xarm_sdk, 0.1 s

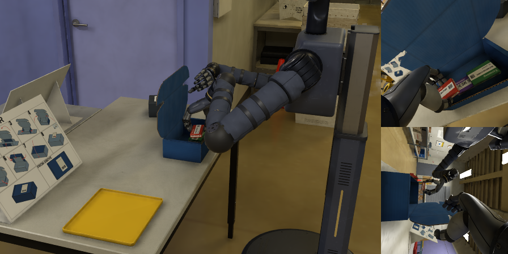R 544 -149 946, 49 80 -34, -67 60 44, 60, tips 15 9 124, 21 84 125, 4 84 125, -13 86 122, -28 87 109. L 444 114 885, 0 0 -100, -100 -9 0, 39, tips 15 -21 124, 21 -77 125, 4 -75 125, -13 -72 122, -28 -72 109. Base. Camera -48 1661 1572, 30 -87 -39, -95 -32 1
right.set_servo_cartesian([544.1, -149.3, 945.8, 127.8, 56.2, -178.9])
right.set_gripper_position(533)
right.move_thumb(14.7, 9.1, 124.3)
right.move_index(21.2, 84.2, 125.3)
right.move_middle(3.8, 84.4, 124.9)
right.move_ring(-12.8, 85.6, 121.9)
right.move_little(-27.7, 87.4, 109.2)
left.set_servo_cartesian([444.2, 113.8, 884.6, 179.9, 0.3, -85.1])
left.set_gripper_position(350)
left.move_thumb(15.4, -21.3, 124.1)
left.move_index(21.0, -76.5, 125.1)
left.move_middle(4.1, -75.1, 125.5)
left.move_ring(-12.7, -72.4, 121.5)
left.move_little(-28.0, -71.9, 109.3)
base.move(0.0, 0.0, 0.0)

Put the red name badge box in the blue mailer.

right.set_servo_cartesian([543.9, -149.2, 945.8, 127.7, 56.2, -179.0])
right.set_gripper_position(534)
right.move_thumb(14.8, 9.3, 124.3)
right.move_index(21.2, 83.9, 125.3)
right.move_middle(3.8, 84.0, 124.9)
right.move_ring(-12.7, 85.8, 121.9)
right.move_little(-27.7, 86.8, 109.2)
left.set_servo_cartesian([459.2, 88.0, 881.2, 179.5, -0.1, -89.0])
left.set_gripper_position(221)
left.move_thumb(15.5, -42.3, 119.1)
left.move_index(20.6, -67.7, 123.8)
left.move_middle(4.5, -65.5, 123.0)
left.move_ring(-12.6, -71.0, 121.9)
left.move_little(-27.9, -71.8, 109.3)
